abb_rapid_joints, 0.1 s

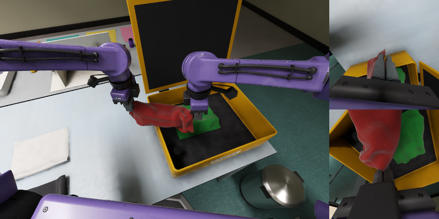R joints 117 29 72 111 -38 -106 19, 422 -84 204, 1 -16 -99, 100 1 1, 6. L joints 140 41 45 117 -36 -82 -14, 434 168 204, 0 0 -100, 100 -6 0, 7. Torso joints 677. Base. Head 6 54. Camera 123 8 643, 58 6 -81, 10 -100 0
T_ROB_R: MoveAbsJ [117.2,29.1,72.1,110.6,-38.1,-106.1,19.2], vmax, fine, tool0;
T_ROB_R: g_MoveTo 6.4;
T_ROB_L: MoveAbsJ [139.9,40.7,45.2,117.5,-36.5,-81.6,-13.7], vmax, fine, tool0;
T_ROB_L: g_MoveTo 7.0;
Set_torso [677.2];
Set_base [0.0,0.0,0.0];
Set_head [5.7,54.4];

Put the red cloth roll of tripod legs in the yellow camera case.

T_ROB_R: g_MoveTo 5.0;
T_ROB_L: MoveAbsJ [139.9,40.7,45.2,117.5,-36.4,-81.6,-13.7], vmax, fine, tool0;
T_ROB_L: g_MoveTo 5.1;
Set_base [0.0,0.0,-0.6];
